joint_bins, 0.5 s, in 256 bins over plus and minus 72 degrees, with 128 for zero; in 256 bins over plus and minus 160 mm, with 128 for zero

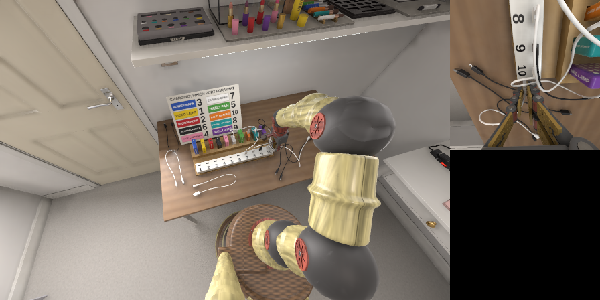R joints 7 -5 54 92 -20 37 83, 515 -116 58, 5 -21 -98, 96 27 -1, 9. Torso joints 131. Base. Camera 43 191 826, 51 0 -86, 1 -100 0

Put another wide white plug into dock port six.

145 142 119 119 176 147 74 16 128 128 128 128
